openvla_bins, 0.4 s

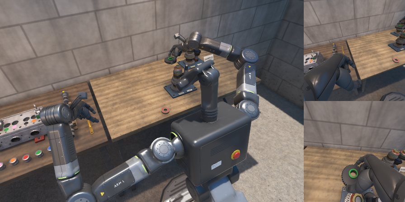R 124 -278 1213, -45 72 53, -17 -65 74, 47, tips 15 4 125, 14 89 125, 7 45 62, -10 42 56, -22 42 51. L -255 67 818, 49 47 73, 44 59 -68, 27, tips 15 -18 124, 15 -76 125, 7 -43 74, -10 -40 66, -21 -39 59. Base. Camera 842, -5 -74 -67

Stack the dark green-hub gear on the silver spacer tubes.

193 134 115 126 98 101 85 128 128 128 128 128 128 128 128 128 128 128 128 128 128 128 128 128 128 128 128 128 71 128 128 128 128 128 128 128 128 128 128 128 128 128 128 128 128 128 128
